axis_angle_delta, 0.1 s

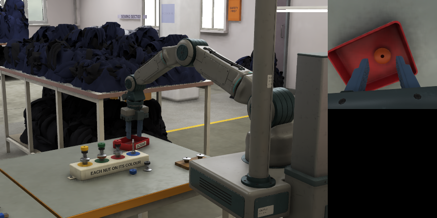R 741 150 868, 9 1 -100, 18 -98 1, 42. Base. Camera -987 896 1373, 87 -45 -21, -46 -89 0

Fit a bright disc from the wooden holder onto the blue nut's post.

position: -2.4 -0.4 2.0; rotation: -0.29 0.96 -0.01 0.7
base: 0.0 0.0 0.0
